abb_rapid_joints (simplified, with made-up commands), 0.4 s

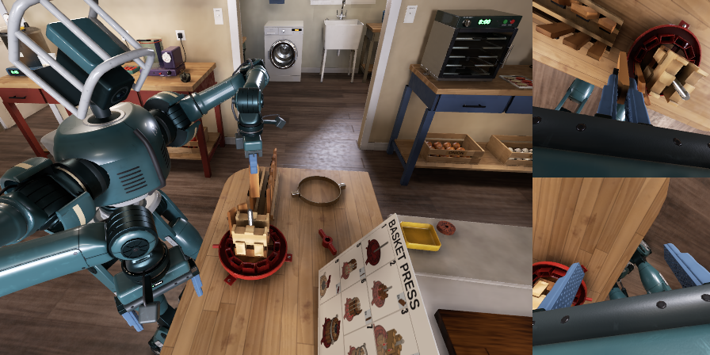R joints 134 61 -124 118 -70 85 85, 385 -272 1003, 1 1 -100, -57 -82 -1, 106. L joints 117 44 -96 116 -67 94 -79, 373 152 1040, 0 1 -100, 49 -87 -1, 11. Torso joints 343. Base. Camera 665 -440 1504, -31 73 -61, 93 38 -2
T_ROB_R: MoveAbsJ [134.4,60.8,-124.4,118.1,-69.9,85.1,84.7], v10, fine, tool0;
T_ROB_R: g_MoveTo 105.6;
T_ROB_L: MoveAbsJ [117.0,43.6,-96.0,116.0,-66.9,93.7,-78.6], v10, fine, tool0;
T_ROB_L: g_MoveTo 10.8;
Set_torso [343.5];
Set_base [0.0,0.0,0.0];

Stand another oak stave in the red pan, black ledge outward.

T_ROB_R: MoveAbsJ [134.4,60.8,-124.4,118.1,-69.8,85.1,84.7], v10, fine, tool0;
T_ROB_L: MoveAbsJ [108.4,37.3,-98.1,114.1,-75.4,87.4,-89.2], v200, fine, tool0;
T_ROB_L: g_MoveTo 0.0;
Set_base [-0.2,0.0,0.0];
